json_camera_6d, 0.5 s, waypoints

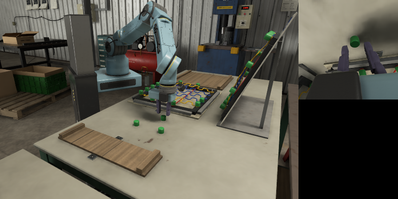R 72 52 830, 0 93 36, -85 -19 49, 32. Base. Camera 375, 0 -93 -36
{"arm": {"position": [0.072, 0.052, 0.830], "rotation": [-0.528, 0.302, -0.794, -0.849, -0.188, 0.493], "gripper": 0.032}, "base": [0.000, 0.000, 0.000]}

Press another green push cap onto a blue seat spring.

{"arm": {"position": [0.069, 0.070, 0.839], "rotation": [-0.528, 0.302, -0.794, -0.849, -0.188, 0.494], "gripper": 0.032}, "base": [0.000, 0.000, 0.000]}
